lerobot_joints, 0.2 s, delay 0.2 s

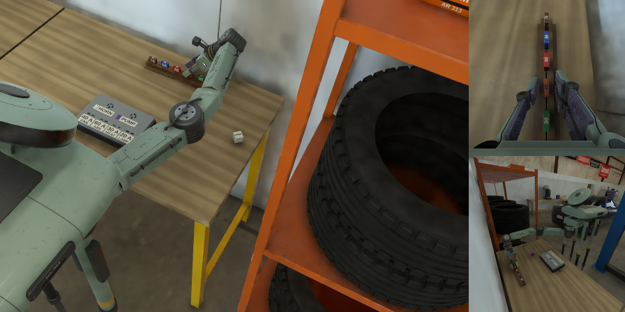R joints 27 97 -95 39 136 -87 99, 910 63 49, -4 62 -78, 100 6 0, 28. Torso joints 617. Base. Camera -201 -571 1234, 57 21 -80, 45 -89 9
{"j1.pos": 27.2, "j2.pos": 97.4, "j3.pos": -94.6, "j4.pos": 39.5, "j5.pos": 136.4, "j6.pos": -86.7, "j7.pos": 98.6, "grip.pos": 23, "t1.pos": 616.7, "forward.pos": 0.0, "left.pos": 0.0, "turn_left.pos": 0.0}

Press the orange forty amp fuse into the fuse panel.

{"j1.pos": 27.2, "j2.pos": 97.4, "j3.pos": -94.5, "j4.pos": 39.4, "j5.pos": 136.4, "j6.pos": -86.8, "j7.pos": 98.6, "grip.pos": 0, "t1.pos": 616.7, "forward.pos": -0.1, "left.pos": -0.1, "turn_left.pos": 0.0}
